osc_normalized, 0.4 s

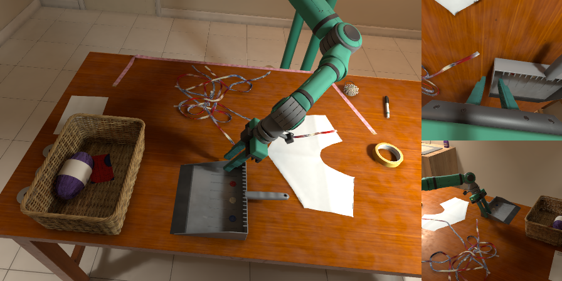R 533 399 38, 36 -35 -87, 71 71 1, 36. Camera 973 759 799, -45 -47 -76, -76 65 5

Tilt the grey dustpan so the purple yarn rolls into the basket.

[-0.122, 0.124, 0.386, -0.004, 0.003, 0.001, 0.43]
